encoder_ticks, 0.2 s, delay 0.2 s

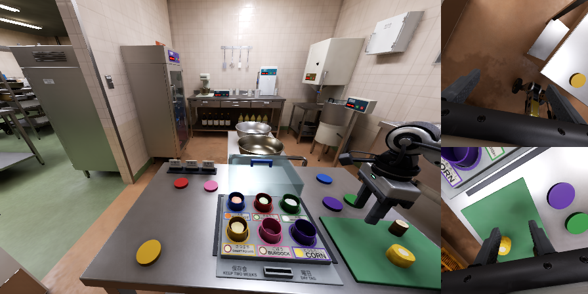R joints 83 82 -76 107 -88 97 -43, 379 -408 106, 0 1 -100, 93 -37 0, 47. L joints 107 94 -75 118 -81 112 41, 307 428 219, 14 4 -99, 26 -96 -1, 110. Torso joints 377. Base. Camera 131 -6 431, 89 -6 -45, -7 -100 0
2991,2979,1185,3267,1042,3150,1560,47,3265,3117,1190,3394,1124,3323,2509,110,377,0,0,2048

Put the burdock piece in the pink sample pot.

2971,3035,1202,3112,1026,3149,1349,47,3265,3116,1190,3394,1123,3323,2510,110,377,0,0,2048
